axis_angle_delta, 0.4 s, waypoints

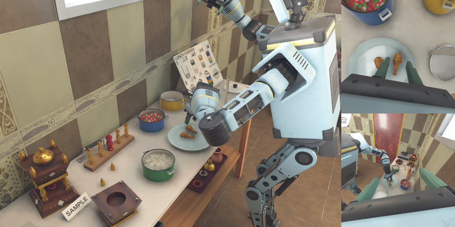R 529 -108 546, -21 94 -27, 87 31 40, 110. L 415 251 73, 33 -10 -94, -31 -95 0, 44. Base. Camera -143 1324 846, 46 -72 -52, -84 -54 0

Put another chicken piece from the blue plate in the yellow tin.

left position: 0.5 -0.3 -5.3; rotation: -0.11 -0.10 0.99 0.4
base: 0.0 0.0 0.0
